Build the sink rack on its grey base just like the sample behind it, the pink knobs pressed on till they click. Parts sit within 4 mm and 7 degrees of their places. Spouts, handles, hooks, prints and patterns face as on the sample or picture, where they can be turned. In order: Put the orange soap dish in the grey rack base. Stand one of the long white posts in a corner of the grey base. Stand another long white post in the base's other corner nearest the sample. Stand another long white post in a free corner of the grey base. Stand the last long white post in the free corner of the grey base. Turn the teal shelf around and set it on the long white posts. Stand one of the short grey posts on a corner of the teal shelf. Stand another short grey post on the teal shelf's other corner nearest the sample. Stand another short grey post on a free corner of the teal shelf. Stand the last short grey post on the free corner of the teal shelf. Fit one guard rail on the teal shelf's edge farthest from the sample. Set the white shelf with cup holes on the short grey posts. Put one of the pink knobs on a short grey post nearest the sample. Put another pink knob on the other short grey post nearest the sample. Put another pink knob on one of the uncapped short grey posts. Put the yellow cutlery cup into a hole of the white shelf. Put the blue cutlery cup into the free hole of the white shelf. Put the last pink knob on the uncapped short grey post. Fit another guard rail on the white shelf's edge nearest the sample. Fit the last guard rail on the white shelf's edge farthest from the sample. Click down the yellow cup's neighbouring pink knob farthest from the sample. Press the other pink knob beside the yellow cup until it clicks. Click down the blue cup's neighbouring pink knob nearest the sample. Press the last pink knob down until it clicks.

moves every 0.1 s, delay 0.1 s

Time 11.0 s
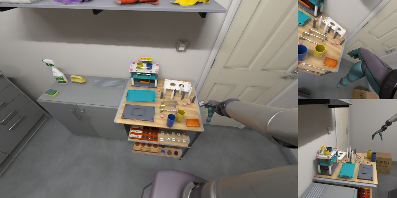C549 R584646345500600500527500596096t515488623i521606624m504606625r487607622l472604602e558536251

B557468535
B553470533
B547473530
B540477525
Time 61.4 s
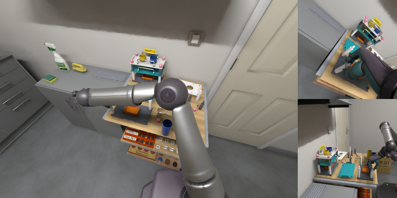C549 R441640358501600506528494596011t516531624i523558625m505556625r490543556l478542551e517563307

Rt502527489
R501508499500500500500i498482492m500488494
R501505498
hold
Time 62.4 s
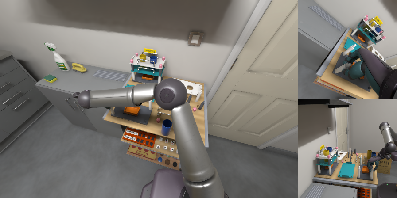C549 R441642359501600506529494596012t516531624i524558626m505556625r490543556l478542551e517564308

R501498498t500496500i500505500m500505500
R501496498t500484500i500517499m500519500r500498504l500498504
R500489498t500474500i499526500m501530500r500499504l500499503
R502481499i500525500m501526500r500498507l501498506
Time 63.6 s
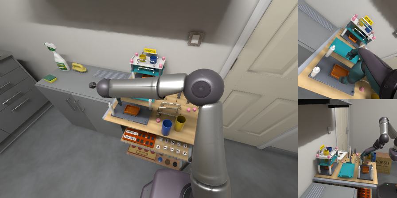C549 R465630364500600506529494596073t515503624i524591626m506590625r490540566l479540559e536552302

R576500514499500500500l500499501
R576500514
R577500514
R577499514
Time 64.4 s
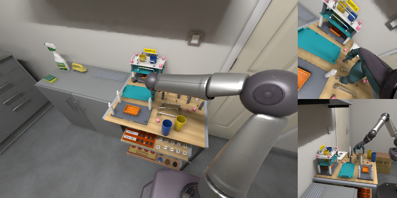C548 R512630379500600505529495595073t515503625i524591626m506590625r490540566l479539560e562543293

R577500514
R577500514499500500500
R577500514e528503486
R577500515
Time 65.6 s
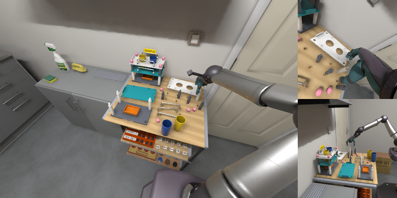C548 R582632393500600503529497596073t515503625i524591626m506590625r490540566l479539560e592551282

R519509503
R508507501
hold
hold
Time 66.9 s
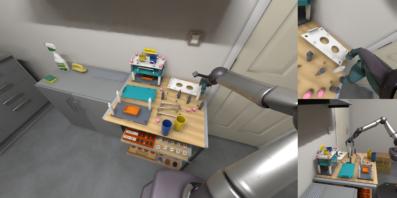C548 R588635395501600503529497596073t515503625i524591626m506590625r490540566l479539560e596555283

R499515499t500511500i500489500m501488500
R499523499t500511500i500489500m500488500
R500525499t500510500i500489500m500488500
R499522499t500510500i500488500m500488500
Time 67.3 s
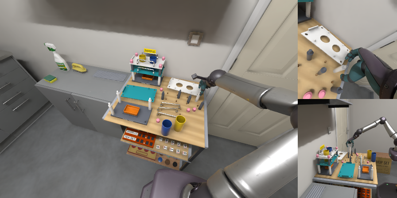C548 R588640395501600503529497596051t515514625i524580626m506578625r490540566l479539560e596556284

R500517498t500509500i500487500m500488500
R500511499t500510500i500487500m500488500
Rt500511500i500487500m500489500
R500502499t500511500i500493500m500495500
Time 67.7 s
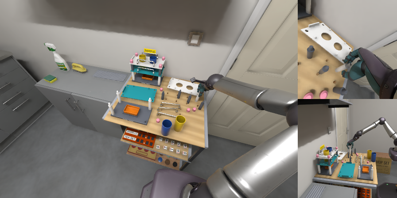C548 R588645395501600503529497596023t515525625i524564626m506563626r490540566l479539560e597557286

R499499499t500503499i499497499
R499493499t502514495i498492497m499492496r500500498l500501498
R500485499t503529487i497484493m499484491r500500497l501500497
R500470499t503530487m499484491r500500497l501500497
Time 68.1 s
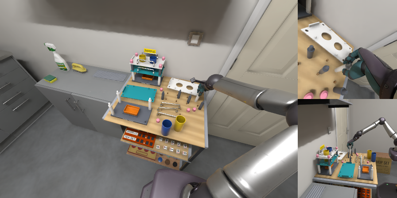C548 R588645395501600503529497596012t515531624i524558625m506559625r490540565l479539559e597557286

R500457498t503527489i497485494m499485493r500500497l501501497e496488487
R496444497r500500497l501500497e492484483
R489438493r500500497l500500498
R473446486r500500497l500500498
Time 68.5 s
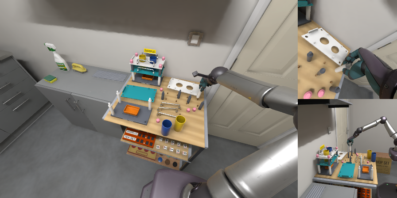C548 R588632394501600503529496596011t515532624i524557625m506559625r490540561l479540555e596554283

R457458478t502525490i497486495l500500498
R444477471500500500500t502524490i497487495r500501497l500501498
R437491468t502524491m500486494
R435501466t502523491i497488495m500487494l500501499
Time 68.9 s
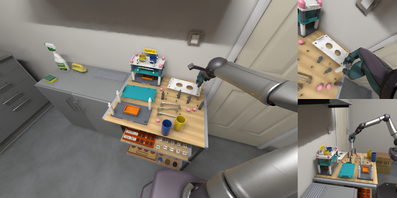C548 R575619388501600504529496596011t515532624i524557625m506558625r491540558l479540552e589546276

R434506466t502522492r499501499l500501499
R434508466t502524491m499486493
R434508466t502521493i497490496m499488494r500501499l500501499
R434508465t502522492i497489496m498487494r500502499e462483490
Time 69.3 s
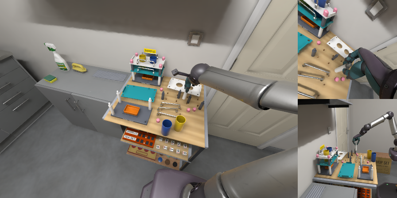C548 R554621378502600504529496595011t515532624i524557625m507559625r490541557l478541551e578539272

R434508465500500500500t502520493i498490496m498488494
R434508465
R435509466
R435509466t503523492i497489496m500487494
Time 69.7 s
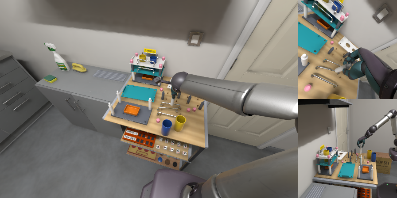C548 R533624368502600504529496595011t514532624i525556625m505558625r490543556l478542551e567534269

R435508466t503522492i497490496m500488494
R434508465t503525490i497488495m500486493
R435508466t504528488i497487494m499485492
R438511467t504531486i497485493m499483491
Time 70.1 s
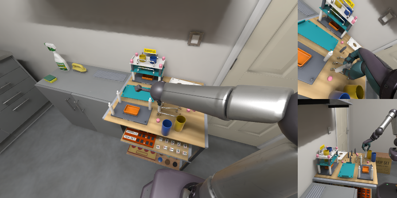C548 R513627358502600504529496595011t514532624i524556625m506558625r490543556l478542551e560533271

R444512470t504530487
R458513477501500500500t504531486i496485493
R473512485t504528489i495488495m498484492
R487510492500500500500t504529487i496487494m498483491
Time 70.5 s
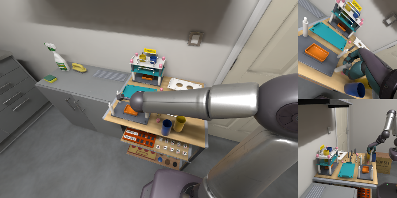C548 R496630349502600504529495595010t514532624i525556625m507559625r490543556l478542551e555534279

R494507496t503522491i497490496m499487493
R498504498t503519494i498491497m500489495
hold
Rt503520493
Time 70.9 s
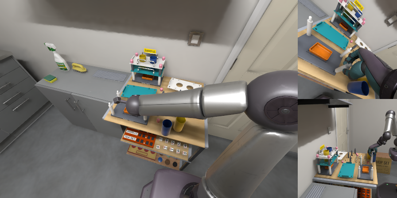C548 R494633348502600504529496595011t514531624i524557625m505558625r490543556l478542551e553535282

hold
hold
hold
Rt502521493i498489496m500488494
R502499499
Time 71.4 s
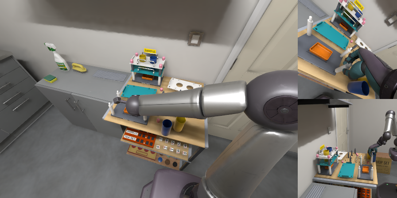C548 R493633348502600504529496595011t515532624i524557625m505558625r490543556l478542551e553536283

hold
hold
hold
hold
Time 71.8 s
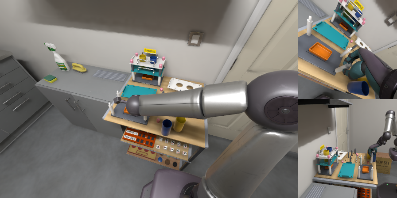C548 R494633348502600504529496595011t514531624i524556625m506558625r490543556l478542551e553535282

R501504499
R502508500t503520493i497491496
R502511500
R501510500
R501509499t503522492i498490496
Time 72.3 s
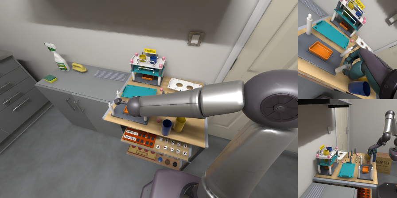C548 R494635349502600504529496595011t514531624i523557625m506558625r490543556l478542551e553536284

R501508499t503523492m500488494
R501508499i498489496
R500507499
R500505498t502523492
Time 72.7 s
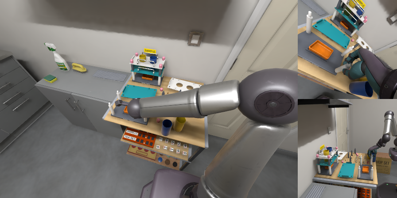C548 R494638349502600504529496595011t514531624i524556625m506558625r490543556l478542551e553537286

hold
Rt503525490i497488495m499486493
R501501499t504528488i497487494m499485492
Rt504531487i497486494m499484491
Rm499483491
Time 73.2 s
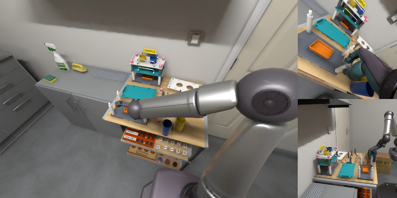C548 R494639349502600504529496595011t514531624i524556625m506558625r490543556l478542551e553538287

Rt504531486i497485493
R500502499499500499500t504531487i497486494m497484492
R500503500499500498500t504529488i497488495
R500506500
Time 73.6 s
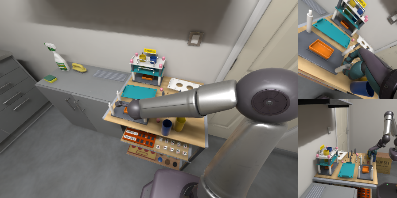C548 R494639349502600504529496595011t514531624i525555625m509559625r490543556l478542551e552538287

R500508500t505526490i497489496m498484492
R501510499
R501509499i497489495
R501507499m500485492
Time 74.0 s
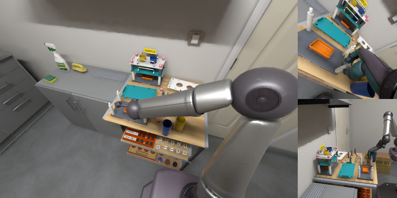C548 R494641349504600503529496596010t514532624i525556625m505558625r490543556l478542551e552539290

hold
R501503499
Rt503527489i497488495
hold
hold
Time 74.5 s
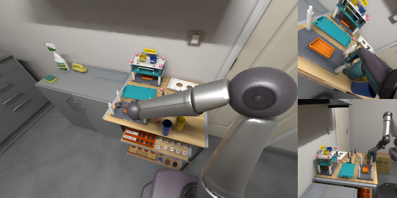C548 R494642349504600503529496595010t515532624i525556625m507558625r490543556l478542551e551539291

R501501499t502515496i498494498m499492497
R501500499t501500500i499500500m500499500
R501499499t500498500i500502500m500502500
Rt500496500i500504500m500504500
R501498498t500491500i501513500m500512500r500499502l500499501
R501496498t500488500i500517500m500515500r500497503l501497503
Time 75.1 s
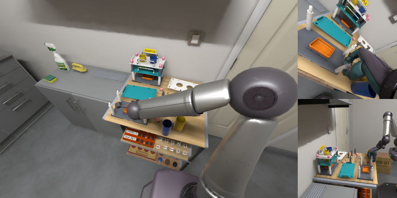C548 R494642349504600503529496595016t515528624i525558625m507561625r490543556l478542551e552539290

R501489499t500494500i499511500m500510500r500498506l500499504
R500480499t500499500i499504500m499503500r500499504l500499503
R500466501502497500500l501499505
R499456502504494499500r500500502
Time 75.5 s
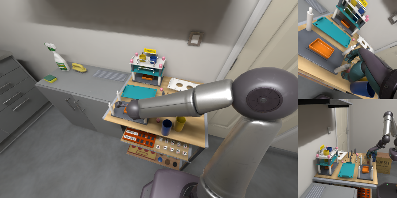C548 R494640349504600503529496596039t515520624i524573625m507574625r490540561l478540555e552538288

R498456507508488499500t500501500r500500502l501500504
R498463511511483499500r500500502l500500502
R498474515513480499500r500500502
R497482517513478499500r500500502
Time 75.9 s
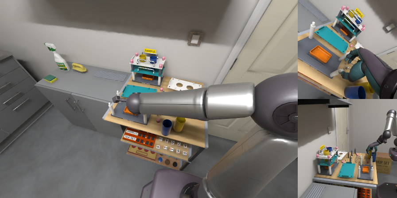C548 R493627351504599510520490598037t515521624i524573625m506573625r490540564l479539559e554534278

R497488517513477500500r500500502
R497492517513476501500
R498495517512476502500
R498497517511475503500
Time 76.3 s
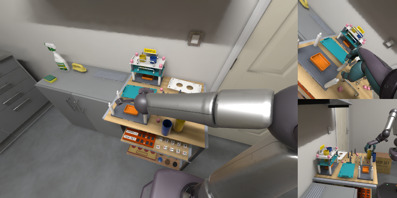C548 R492622358500597524496476597037t515521624i524573625m506573625r490540566l479539560e554532271

R498499517509475503500e518504507
R499501516508474503500
R499501516506474503500
R499500517505474503500
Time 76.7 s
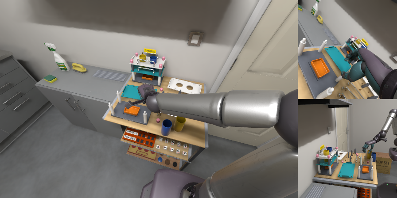C548 R491622364490594533471465589037t515521624i524573625m506573625r490540566l479539560e559533272

R499499518504474503500
R499499519503474502500
R499499520501473501500
R497499521500473500500
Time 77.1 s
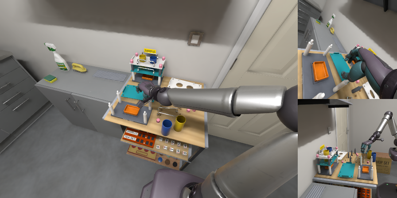C548 R489622369478592533449460576037t515521624i524573625m506573625r490540566l479539560e572539281

R497499522499473498500
R496499522499474497500
R496499523499474495500
R496499524498474494500
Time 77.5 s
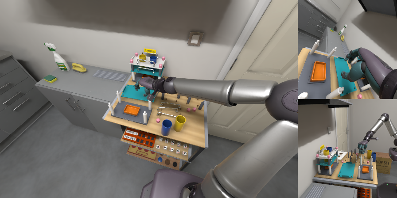C548 R488622376471592525428462558037t515521624i524573625m506573625r490540566l479539560e574544289

R495499526498475491500
R494499528498476489500
R492499532499480485500
R491500536499484481500
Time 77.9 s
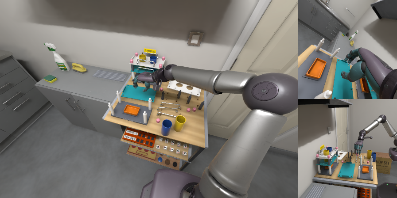C548 R486622384473595515412469537037t515521624i524573625m506573625r490540566l479539560e568549299

R489501539500490477500
R487503541501495475500
R487508542502498474500
R487514541502499473500
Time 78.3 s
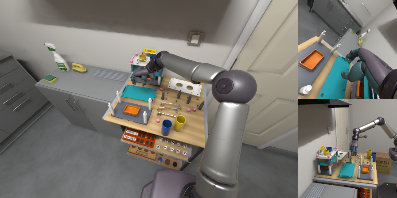C548 R484623396492599511403490524037t515521624i524573625m506573625r490540566l479539560e554554310

R488525536502500473500
R489537530502499473500
R492549519502499476500
R495555510502499481500
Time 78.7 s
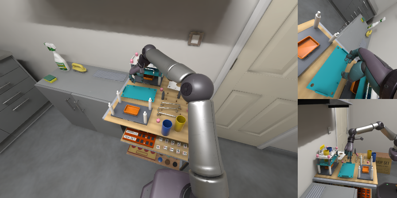C548 R481630408521597512404518522037t515521624i524573625m506573625r490540566l479539560e535565319

R498548503502499487500
R500536500
R501522499
R500513498
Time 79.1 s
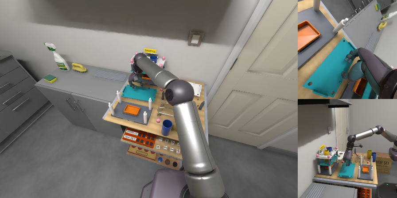C549 R481645405537592514408534521037t515521624i524573625m506573625r490540566l479539560e527574318

hold
hold
hold
hold
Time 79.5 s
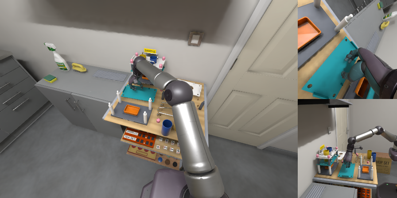C549 R480649405538592514408534521037t515521624i524573625m506573625r490540566l479539560e527575318

R501499499
hold
B499501500
B499509500
B500523500
B501538500
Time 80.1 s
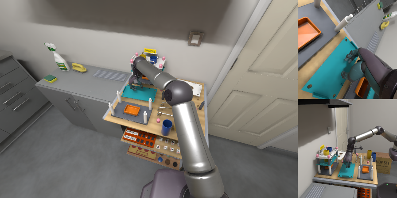C549 R480649405537592514408534521037t515521624i524573625m506573625r490540566l479539560e526575318

B500549500
B500553500
B500549499
B500539499
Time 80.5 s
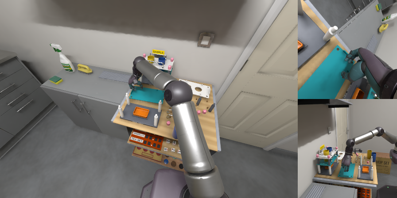C549 R479652409538592514409534522037t515521624i524573625m506573625r490540566l479539560e524578321

B500524500
hold
hold
hold
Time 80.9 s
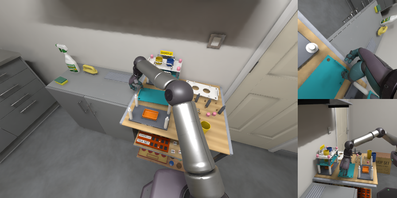C549 R484651411538591514409535521037t515521624i524573625m506573625r490540566l479539560e531576323

hold
hold
hold
hold
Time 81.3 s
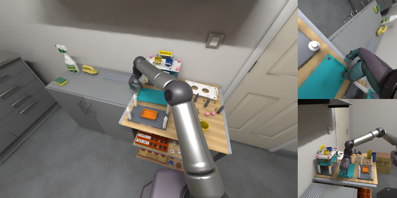C549 R478653409537592514408534521037t515521624i524573625m506573625r490540566l479539560e524579322

hold
R499504499t500504500i500496500m500495500
R497510499
R496518499t500504500i500496500m500495500
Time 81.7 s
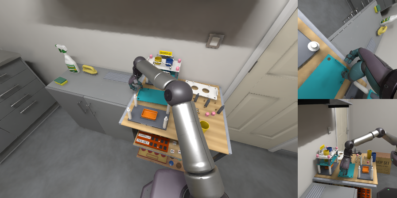C549 R478653409537592514408534521033t515523624i524571625m506571625r490540566l479539560e525579322

R497523499t500503500i500496500m500496500
R499522499t500503500i500496500
R501518499t500504499i499498500m500498499
R501512499t501516496i499493498m500492497r500500498l500501498
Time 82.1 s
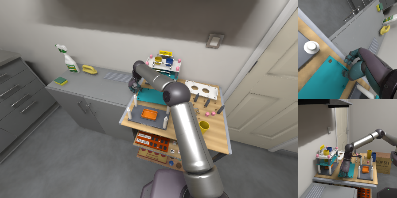C549 R477660409538592514408534521024t515527624i524566625m506566625r490540566l479539560e524581323

R501508499t500504500i499498500m500498500r500500499l500501500
Rt501510498i499494499m500495499r500500498l500500498
Rt499492502i500503501m500504502r500500501l500500501
hold
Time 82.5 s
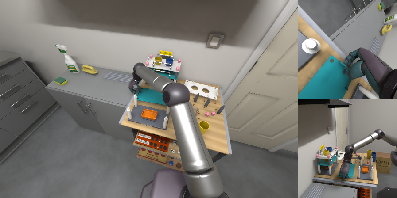C549 R477663409538592514408534521009t516537622i523561624m506561624r490540564l478539558e524583324

Ri501504501
hold
hold
Rt500506500i500496500m500495500
Rt500506500i500495500
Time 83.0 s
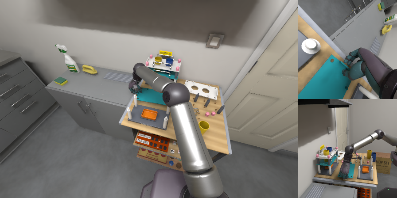C549 R477663409538592514408534521022t515528624i524565625m506565626r490540566l478539559e524583324

Ri500495500m500494500
Rt500504500i500495500m500494500
Rt500504500i500495500m500494500
Rt500504500i500495500m500494499
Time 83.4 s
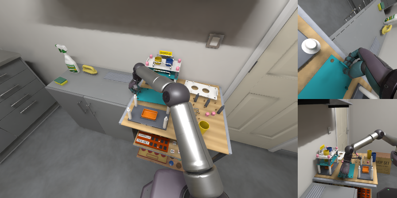C549 R477663409538592514408534521008t515535624i524558626m506557626r490540566l478539559e524583324

Rt500504500i500494500m500494499
Rt501505499i499497499m500497499
Rt502516494i498494497m499493496r500500498l501500498
Rt503526488i497490494m499489493r500500497
